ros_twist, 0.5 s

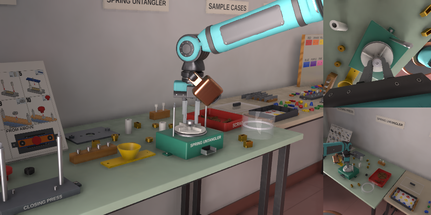R 544 128 97, 0 0 -100, -73 -68 0, 25. Camera -207 982 396, 70 -68 -23, -69 -72 2

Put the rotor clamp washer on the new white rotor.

twist: {linear: {x: 0.000, y: 0.000, z: -0.013}, angular: {x: 0.00, y: 0.00, z: 0.00}}
gripper: {position: 0.019}
